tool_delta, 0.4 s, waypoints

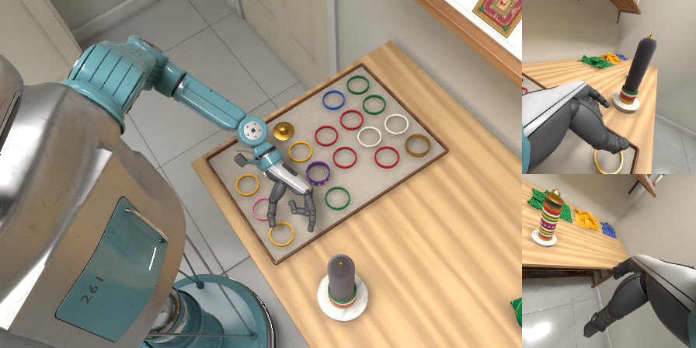R -98 814 -210, 0 100 0, 97 0 -24, 96, tips 15 -12 123, 21 106 124, 4 106 125. L -93 1034 420, -14 60 -79, -98 0 18, 47, tips 15 -4 124, 15 -89 126, 6 -44 74. Base. Camera 1119, -14 87 47, 99 15 0

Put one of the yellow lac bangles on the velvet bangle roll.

R500500500 L453532524506500496501t500500500i500500500m500500499
